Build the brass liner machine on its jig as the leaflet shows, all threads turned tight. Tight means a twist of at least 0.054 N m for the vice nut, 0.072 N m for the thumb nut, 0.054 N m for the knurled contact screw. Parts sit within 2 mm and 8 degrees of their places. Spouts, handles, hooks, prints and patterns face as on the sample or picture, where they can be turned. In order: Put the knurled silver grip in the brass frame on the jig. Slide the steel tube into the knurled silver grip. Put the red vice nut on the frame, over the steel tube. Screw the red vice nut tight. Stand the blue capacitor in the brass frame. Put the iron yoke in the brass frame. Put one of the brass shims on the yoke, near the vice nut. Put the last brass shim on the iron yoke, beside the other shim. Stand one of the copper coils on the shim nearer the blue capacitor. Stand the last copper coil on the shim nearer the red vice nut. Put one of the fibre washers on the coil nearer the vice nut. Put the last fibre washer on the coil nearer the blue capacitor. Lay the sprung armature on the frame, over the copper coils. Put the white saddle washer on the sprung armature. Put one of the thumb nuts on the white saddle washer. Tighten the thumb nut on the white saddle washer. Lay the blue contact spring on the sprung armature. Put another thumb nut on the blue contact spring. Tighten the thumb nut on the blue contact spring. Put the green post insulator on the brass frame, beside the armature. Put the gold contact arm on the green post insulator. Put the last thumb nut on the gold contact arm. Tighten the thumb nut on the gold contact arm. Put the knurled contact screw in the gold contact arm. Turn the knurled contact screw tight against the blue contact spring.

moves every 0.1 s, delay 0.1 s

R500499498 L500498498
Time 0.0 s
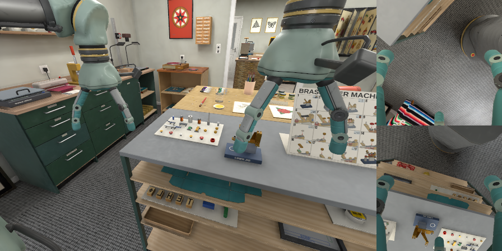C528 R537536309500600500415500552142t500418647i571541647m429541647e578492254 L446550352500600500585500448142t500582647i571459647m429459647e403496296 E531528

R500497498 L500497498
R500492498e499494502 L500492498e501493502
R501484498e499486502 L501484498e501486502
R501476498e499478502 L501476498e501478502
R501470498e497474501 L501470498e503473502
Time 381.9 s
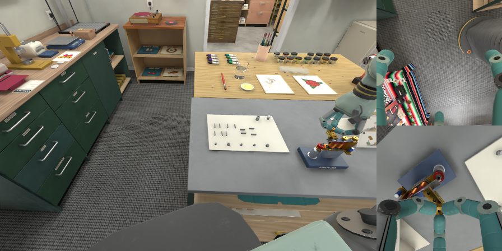C545 R629606348500600500481500598010t500487632i511507633m488507632e636545278 L370544271500600500595500530142t500582647i571459647m429459647e384490202 E482545

R499499498501568500500
R499499498500568500500
R499499498500568500500e499496501
R499499498500567500500
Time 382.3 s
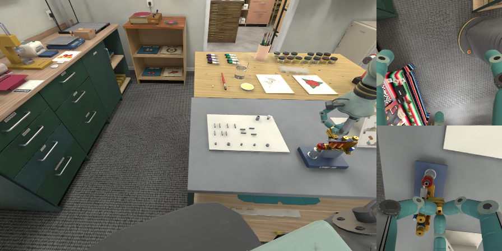C545 R629606348500600500550500587010t500487632i511507633m489508632e636542278 L370544271500600500595500530142t500582647i571459647m429459647e384490202 E482545

R499499498501568500500
R500499498501568500500i495496496m503496497
R500499498500568500500e497488502
R500499498500554500500
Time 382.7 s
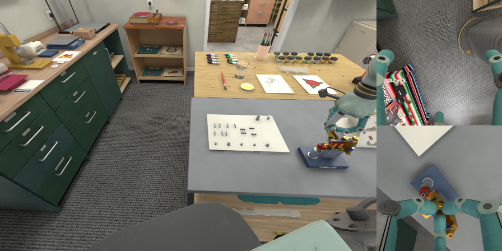C545 R629606348500600500597500524010t500487632i511507633m489507632e635539278 L370544271500600500595500530142t500582647i571459647m429459647e384490202 E482545

R499499498500532500500
hold
hold
hold
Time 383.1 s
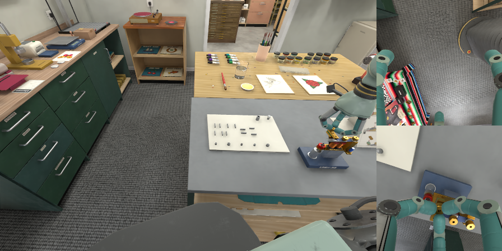C545 R629606348500600500597500476010t500487632i511506633m489507632e634536278 L370544271500600500595500530142t500582647i571459647m429459647e384490202 E482545

Rm503497499
Rt500501499i498498498m501499499
Rt500499500i501500500m499500500
Rt500498500i501501500m498501500
Rt500498500i502501500
R500499499t500498500
hold
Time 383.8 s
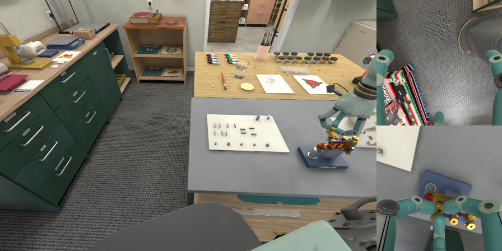C545 R629606348500600500597500476013t500485632i513507633m488507632e634536278 L370544271500600500595500530142t500582647i571459647m429459647e384490202 E482545

R500498499500486500500
R499496499500464500500i501501500
R499496499500444500500i500501500m499501500
R499497498500435500500
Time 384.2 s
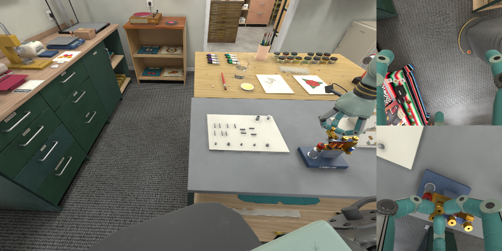C545 R629606348500600500600500499015t500484632i514508633m487507632e635538278 L370544271500600500595500530142t500582647i571459647m429459647e384490202 E482545

R500498498500433500500
R500498498500432500500e502514501
R499499498500432500500
R499499498500432500500
